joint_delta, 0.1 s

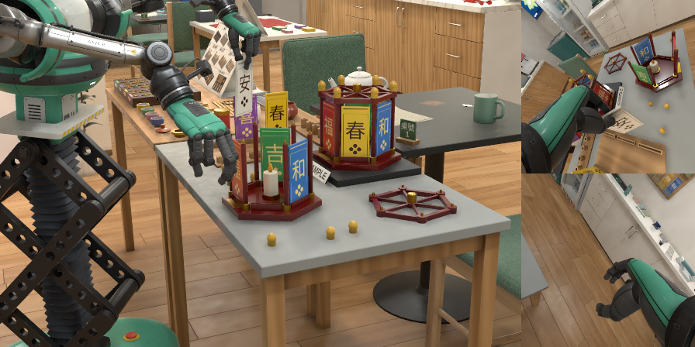R joints -21 107 14 105 65 -52 66, 511 -461 986, 2 -1 -100, 87 -50 2, 50, tips 15 14 124, 24 79 125, 6 80 125, -10 40 66, -22 39 59. L joints 130 86 -115 130 84 -61 24, 427 251 1054, -1 -1 -100, -92 39 1, 0, tips 15 -40 125, 16 -56 126, 7 -45 63, -10 -43 57, -22 -42 51. Torso joints 278. Base. Camera 830 -1666 1398, -18 93 -32, 98 18 -3

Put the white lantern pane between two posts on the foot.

R501499500500501500499501t500499500i500500500m500501500r500500500l500500500 L491349522460440477727501t501491497i502510497m500500500r500501500l501500500 B500500500
